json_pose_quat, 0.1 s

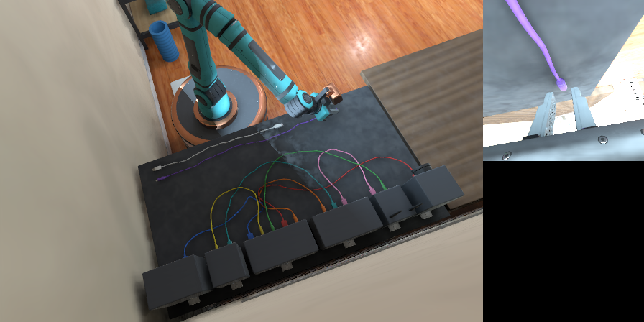R 311 589 30, -30 70 -64, -92 -39 0, 24. Camera 1003 342 1133, -38 -11 -92, -3 99 -11
{"arm": {"position": [0.311, 0.589, 0.030], "rotation": [0.232, -0.755, 0.502, 0.352], "gripper": 0.024}}

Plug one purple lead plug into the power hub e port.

{"arm": {"position": [0.310, 0.591, 0.016], "rotation": [0.233, -0.755, 0.502, 0.352]}}
